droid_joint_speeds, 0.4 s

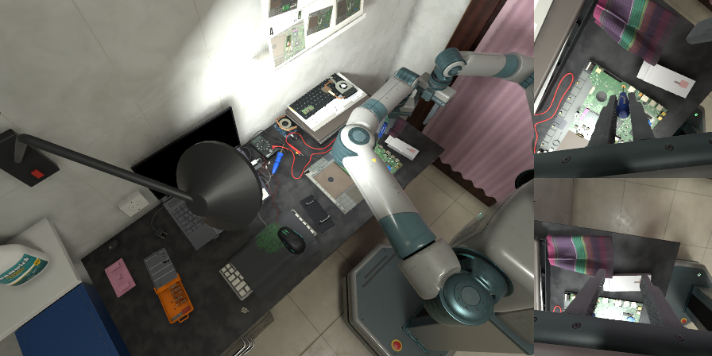R joints 72 62 -64 122 88 -103 -32, 497 -348 148, 0 0 -100, -100 1 0, 61. L joints 93 -12 -96 72 95 -84 34, 556 -216 117, 0 0 -100, -76 -64 0, 19. Torso joints 626. Base. Camera 252 577 1131, 39 -27 -88, -65 -76 -5

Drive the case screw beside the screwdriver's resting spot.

[0.01, 0.00, 0.00, 0.00, 0.01, -0.01, 0.00, 0.53, 0.05, 0.01, -0.06, 0.02, 0.07, 0.05, 2.13, 1.00, -0.004, 0.000, 0.000, 0.000]
